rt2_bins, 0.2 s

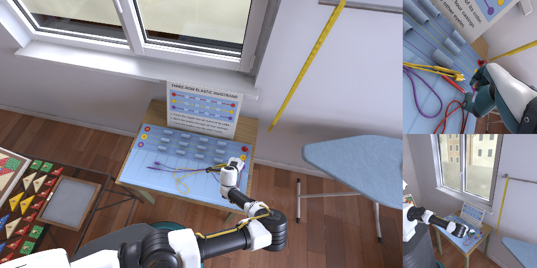R 282 -585 30, -12 -17 -98, 80 -61 0, 8, tips 17 30 107, 18 64 108, 6 43 74, -10 40 66, -21 39 59. Base. Camera -10 -294 1118, 45 -17 -88, -36 -93 -1

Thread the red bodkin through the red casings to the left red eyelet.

0 128 127 127 128 128 128 233 128 128 128 128 128 128 128 128 128 128 128 128 128 128 128 128 128 128
